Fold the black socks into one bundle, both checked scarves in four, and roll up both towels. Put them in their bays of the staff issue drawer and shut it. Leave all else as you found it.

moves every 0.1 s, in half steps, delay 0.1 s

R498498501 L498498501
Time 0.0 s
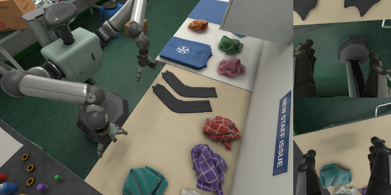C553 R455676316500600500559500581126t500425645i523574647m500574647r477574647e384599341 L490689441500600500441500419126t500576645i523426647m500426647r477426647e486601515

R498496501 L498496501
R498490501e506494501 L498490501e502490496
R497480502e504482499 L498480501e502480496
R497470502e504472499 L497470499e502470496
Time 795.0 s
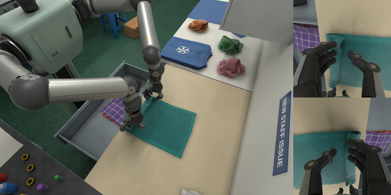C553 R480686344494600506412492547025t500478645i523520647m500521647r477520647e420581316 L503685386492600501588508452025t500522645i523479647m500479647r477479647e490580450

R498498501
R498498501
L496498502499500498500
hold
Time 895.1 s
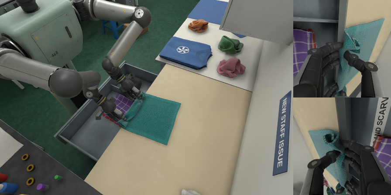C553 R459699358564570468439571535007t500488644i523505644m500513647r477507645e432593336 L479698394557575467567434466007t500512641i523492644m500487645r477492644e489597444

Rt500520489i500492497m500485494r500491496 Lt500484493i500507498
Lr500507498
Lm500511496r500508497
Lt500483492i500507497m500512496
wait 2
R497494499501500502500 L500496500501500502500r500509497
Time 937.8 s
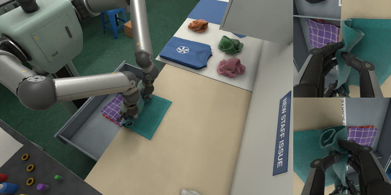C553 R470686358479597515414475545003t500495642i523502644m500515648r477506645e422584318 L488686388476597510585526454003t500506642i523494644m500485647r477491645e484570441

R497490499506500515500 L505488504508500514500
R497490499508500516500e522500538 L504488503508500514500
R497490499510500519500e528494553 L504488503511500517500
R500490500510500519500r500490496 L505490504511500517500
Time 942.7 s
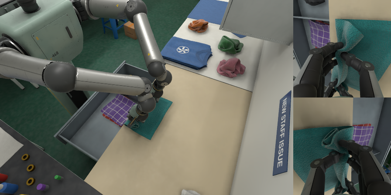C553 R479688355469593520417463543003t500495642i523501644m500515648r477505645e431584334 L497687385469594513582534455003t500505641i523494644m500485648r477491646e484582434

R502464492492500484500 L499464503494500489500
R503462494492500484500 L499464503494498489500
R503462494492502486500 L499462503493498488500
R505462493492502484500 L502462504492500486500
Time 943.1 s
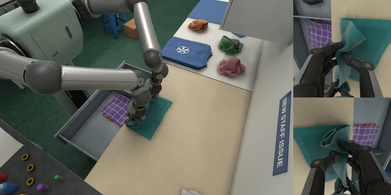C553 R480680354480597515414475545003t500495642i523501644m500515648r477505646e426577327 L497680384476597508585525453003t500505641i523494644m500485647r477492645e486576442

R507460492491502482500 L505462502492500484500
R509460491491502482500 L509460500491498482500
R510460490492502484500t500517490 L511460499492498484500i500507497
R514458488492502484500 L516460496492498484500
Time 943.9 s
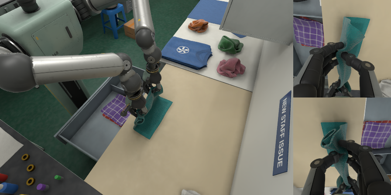C553 R486664350504600505412502548003t500495642i523500643m500515648r477505646e417564320 L502663381499600494588499453003t500506642i523495644m500486647r477492645e486564454

R518460486491502482500 L523460492489498483500e494476514
R518462486492502484500 L523462492492500484500t500484491
R516462487492502484500 L521464493492498484500
R515464485492502484500 L520466494492498486500
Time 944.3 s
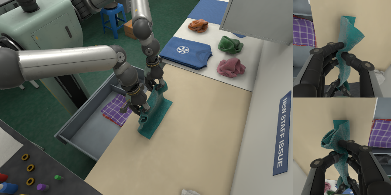C553 R491656348517599499413515548003t500494642i523500643m500515648r477505646e414559318 L507655379510599487587485454002t500506642i523495644m500486647r477492645e485559458

R516464487492502486500 L520462494492498486500
R518462486493502488500 L521462493492498486500
R516462487493502488500 L520462494493498488500
R515462485493502488500 L520462494493498488500
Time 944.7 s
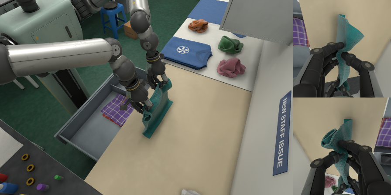C553 R495648345527596494416526547003t500494643i523500643m500515648r477505646e411555318 L512647376520596481586473456002t500506642i523495644m500486647r477492645e484555461

R515462485493502488500 L519464492493498488500
R517462484493502488500 L520462491493498488500
R518464486495502487500e491484505 L521464493493498488500
R518466486495502487500 L523466492493498488500
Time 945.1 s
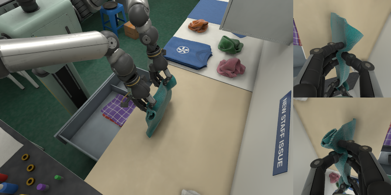C553 R500640343535593490419536546003t500494643i523500643m500515648r477505646e409552318 L516639374528593476584464459002t500506642i523495644m500486647r477492645e483552462

R518468483493502488500 L523468492493498488500r500509496
R520470482492502486500 L525470491493498488500
R521474484492502486500 L525474491493498488500
R521478484493504488500 L527478490493498488500
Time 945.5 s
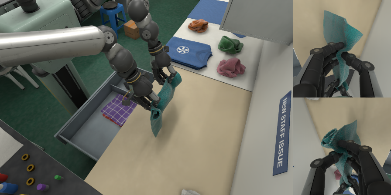C553 R505633340544589486423545545003t500494643i523500643m500515648r477505646e407549319 L521633371536589472581456461002t500506642i523496644m500486647r477492645e482551463

R522480482493504488500 L529482491492498486500e497496495
R525484480493502488500 L529484491493498488500
R527486479493502488500 L530486488495498487500
R529490478493502488500 L534488487495498487500
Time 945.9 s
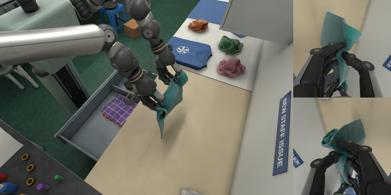C553 R510629337551584482428554544003t500494643i523500643m500514648r477505646e408549320 L527629368543584468577447464002t500506642i523496644m500486647r477493645e481550462

R532490476492502489500 L537490485493498488500
R534492475492502489500 L539492484493498488500
R534492475493504488500 L540492486493498488500
R536494474493504488500 L542494485493498488500
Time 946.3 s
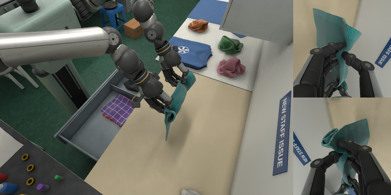C553 R518627333558579477433561542003t500494643i523500643m500514648r477505646e410550321 L535627364550579465572439467002t500506642i523496644m500486647r477493645e481551460

R534496475493502488500 L540496486495498487500
R520498482 L526498493
L509498500498498496500
hold
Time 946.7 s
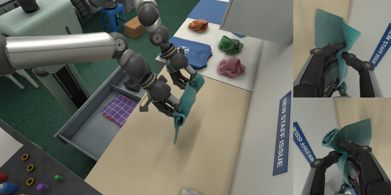C553 R526626329563573474438567540003t500494643i523500643m500514648r477505646e412553322 L542626360556574462568433470002t500506642i523496644m500486647r477493645e482553457

L499498507
hold
R496500493
hold
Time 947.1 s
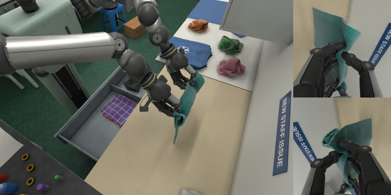C553 R526626329563573474438567540003t500494643i523500643m500514648r477505646e412553322 L542626360556573462568433470002t500506642i523496644m500486647r477493645e482553458

hold
hold
hold
hold
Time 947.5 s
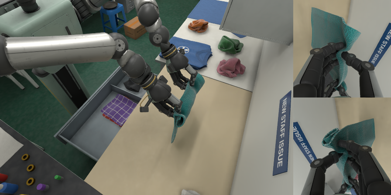C553 R526626329563573474438567540003t500494643i523500643m500514648r477505646e412553322 L542626360556573462568433470002t500506642i523496644m500486647r477493645e482553458

hold
hold
hold
hold
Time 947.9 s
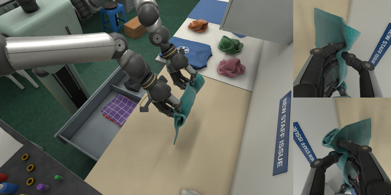C553 R526626329563573474438567540003t500494643i523500643m500514648r477505646e412553322 L542626360556573462568433470002t500506642i523496644m500486647r477493645e482553458

hold
hold
hold
hold
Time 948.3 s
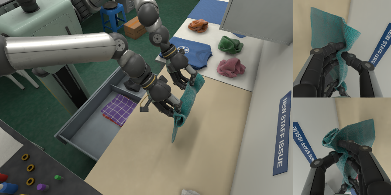C553 R526626329563573474438567540003t500494643i523500643m500514648r477505646e412553322 L542626360556573462568433470002t500506642i523496644m500486647r477493645e482553458

hold
hold
hold
hold
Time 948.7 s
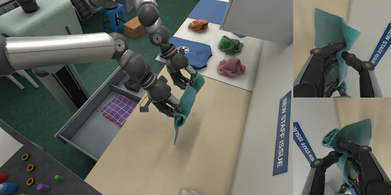C553 R526626329563573474438567540003t500494643i523500643m500514648r477505646e412553322 L542626360556573462568433470002t500506642i523496644m500486647r477493645e482553458

hold
hold
hold
hold
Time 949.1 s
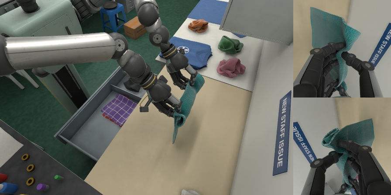C553 R526626329563573474438567540003t500494643i523500643m500514648r477505646e412553322 L542626360556573462568433470002t500506642i523496644m500486647r477493645e482553458

hold
hold
hold
hold
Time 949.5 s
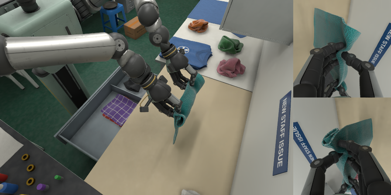C553 R526626329563573474438567540003t500494643i523500643m500514648r477505646e412553322 L542626360556573462568433470002t500506642i523496644m500486647r477493645e482553458

hold
hold
hold
hold
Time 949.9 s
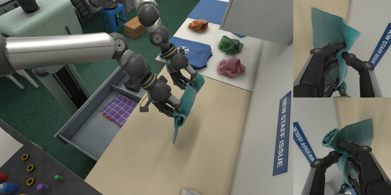C553 R526626329563573474438567540003t500494643i523500643m500514648r477505646e412553322 L542626360556573462568433470002t500506642i523496644m500486647r477493645e482553458

hold
hold
hold
hold
hold
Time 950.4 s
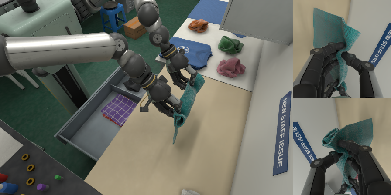C553 R526626329563573474438567540003t500494643i523500643m500514648r477505646e412553322 L542626360556573462568433470002t500506642i523496644m500486647r477493645e482553458

hold
hold
hold
R490514494 L496514505
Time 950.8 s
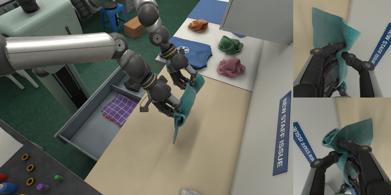C553 R526626329563573474438567540003t500494643i523500643m500514648r477505646e412553322 L542626360556573462568433470002t500506642i523496644m500486647r477493645e482553458

R485530492501502502500 L489530501503498501500
R482538492e502514492 L487538500
R480536492501500502500 L486536503502500504500
R478532498501500502500 L484532508
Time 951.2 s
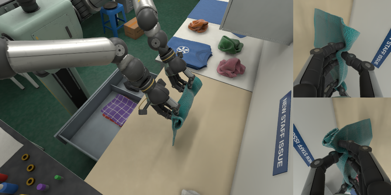C553 R524631329562574475437567541003t500494643i523500643m500514648r477505646e412554320 L540631359556574463568433470002t500506642i523496644m500486647r477493645e483555456

R478532501500502504500 L482528512501500502500e504508495
R479528502501502506500 L482526512502498504500
R476526506503500505500 L481526515504498507500
R472524508504500507500 L478526518506500506500
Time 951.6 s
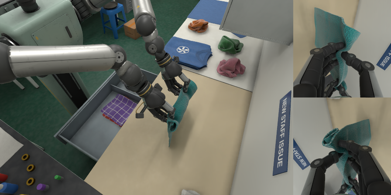C553 R520638329560576475435564541003t500494643i523500643m500514648r477505646e412556319 L537637360554576463570436469002t500506642i523496644m500486647r477493645e484557456

R471522509504500507500 L475522518506500506500
R469522510504500507500 L473520521504500507500
R465522512504500507500 L471520522504500507500
R466520513504500507500 L471522522504500507500
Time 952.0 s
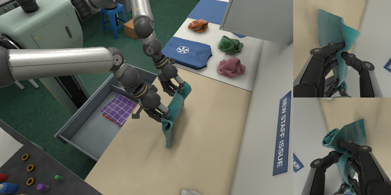C553 R515643332556580478432560542003t500494643i523500643m500514648r477505646e411557317 L531643363549580465573440467002t500506642i523496644m500486647r477493645e484558457

R468520512504500507500 L472520520504500507500
R468522512504500507500 L472520520506500508500
R468522512503500510500 L472522520506500508500
R469522510503500510500e504504503 L474522519505500509500
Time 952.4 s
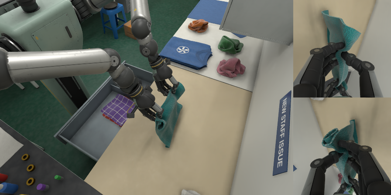C553 R508648336552583481429555544003t500494643i523500643m500514648r477505646e410558315 L525647366544584468576446464002t500506642i523496644m500486647r477493645e485559459

R472524511505500509500e504504503 L474522519505500509500
R473522510506500511500e504508500 L475522518507500510500
R473524510504500512500 L475524518507500510500
R472524508504500512500 L477524517507500510500
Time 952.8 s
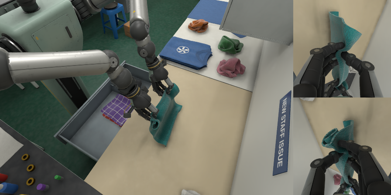C553 R503653339546587484425548545003t500494643i523500643m500515648r477505646e410558315 L519652370538588471579452462002t500506642i523496644m500486647r477493645e486560459

R473524510504500512500 L477524517507500510500e502506492
R473524510504500512500 L477524517506500511500e502506492
R473526510506500511500 L477524517506500511500
R473526510506500511500 L477524517507500510500
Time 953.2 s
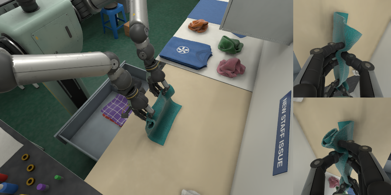C553 R498658341539591487421540546003t500494643i523500643m500515648r477505646e411560315 L514658372532591474582460459002t500506642i523496644m500486647r477493645e486561459

R475524509504500512500 L477524517507500510500
R475524509504500512500 L478524514507500510500
R473526510504500512500 L477526517507500510500
R475526509505500513500 L477526517508500511500
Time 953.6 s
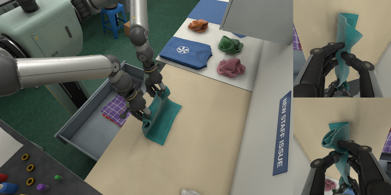C553 R493663344532594491418532547002t500494642i523500643m500515648r477505645e412562315 L509663375525595479585468457002t500506642i523496644m500486647r477493645e487563458

R475526509506500515500 L479524516509500513500
R475526509507500517500 L479524516510500515500
R478526510507500517500 L481524515510500515500
R478524510507500517500 L481524515510500515500
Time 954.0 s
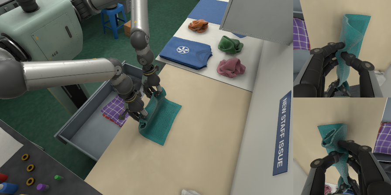C553 R488669346521598496414521547002t500495642i523500643m500515648r477505645e414565315 L505668377515598485587479455002t500506642i523496644m500486647r477493645e487566456

R477524508507500517500 L481524515510500515500
R475526509507498517500 L478526514510500515500
R477526508507500517500 L480524513510500515500
R475526509507500517500 L481524515510500515500
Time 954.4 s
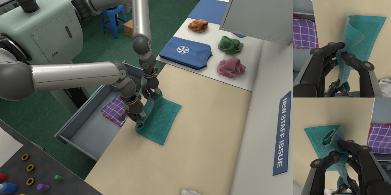C553 R484674349510600501412508547002t500495642i523500643m500515648r477505645e416569316 L500674380504600491588492453002t500506642i523496644m500486647r477493645e488569453

R479524507506500515500 L482524514509500513500
R486516503503500510500 L488516511506500508500
hold
R495500498501500502500 L498500505503500501500
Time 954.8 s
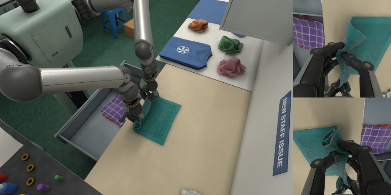C553 R480679351500600506412497547002t500495642i523500643m500515648r477505645e419572318 L497678382495600497588503453002t500505642i523496644m500486647r477493645e488572450

R495500498 L497498504
hold
hold
R494504501500500504500 L497504506502500504500
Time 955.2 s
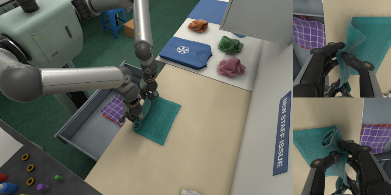C553 R480679351499600506412496547002t500495642i523500643m500515648r477505645e419572318 L496678382494600498588504453002t500505642i523496644m500486647r477493645e488572450

R490510503502500508500 L493508508504500507500
R490512503503500510500 L493512508506500508500
R489512501504500512500 L492512506507500510500
R488512502504500512500 L490512507507500510500
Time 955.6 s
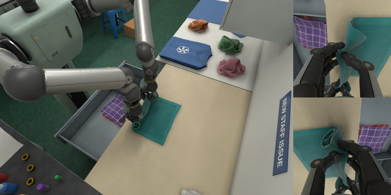C553 R479680352494600508412491546002t500495642i523500643m500515648r477505645e420574319 L495680382490600501588509453002t500505642i523496644m500486647r477493645e488574448

R488512502504500512500 L490510507507500510500
R488512502504502512500 L490510507507500510500
R488512502503502510500 L490512507506500508500
R488514504503500510500 L493512508506500508500
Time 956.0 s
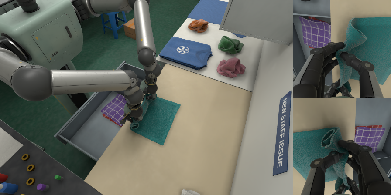C553 R477683352486598512413482546002t500495642i523500643m500515648r477505645e423576321 L493682383483598505586518453002t500505642i523496644m500486647r477493645e487576444

R488514504504500512500 L491512509507500510500
R488512502505500509500 L490510507506500508500
R488512502504500507500 L492510506504500507500
R488512502501500506500 L492512506503498505500
